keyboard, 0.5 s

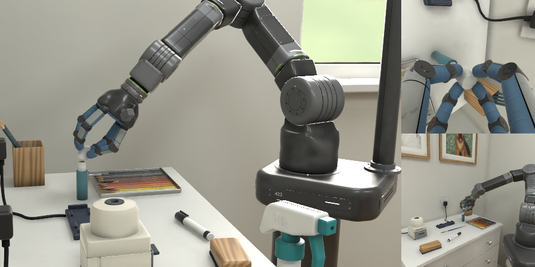R -245 319 1344, -63 75 -20, -71 -46 52, 23, tips 0 -21 145, 19 0 145, 0 18 144, -19 0 145. Camera 438, 1 21 98, 100 -3 0

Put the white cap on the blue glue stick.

> f5 s1 i1 x15
